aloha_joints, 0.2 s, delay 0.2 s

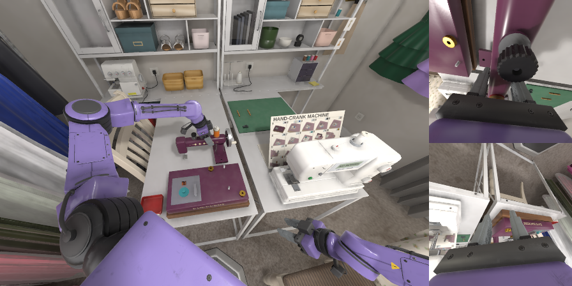R joints 133 41 16 137 52 5 -148, 365 -114 121, 16 56 -81, -96 28 0, 40. L joints 119 64 45 96 -51 -62 -14, 556 337 169, 22 -27 -94, 77 64 0, 46. Torso joints 763. Base. Camera 121 44 718, 57 35 -74, 52 -85 0
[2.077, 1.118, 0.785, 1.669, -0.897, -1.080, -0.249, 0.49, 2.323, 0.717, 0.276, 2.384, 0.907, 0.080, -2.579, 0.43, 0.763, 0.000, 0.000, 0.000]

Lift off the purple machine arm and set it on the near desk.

[2.000, 1.092, 0.758, 1.652, -0.945, -0.960, -0.295, 0.39, 2.324, 0.732, 0.271, 2.392, 0.896, 0.086, -2.586, 0.43, 0.764, 0.000, 0.000, 0.000]
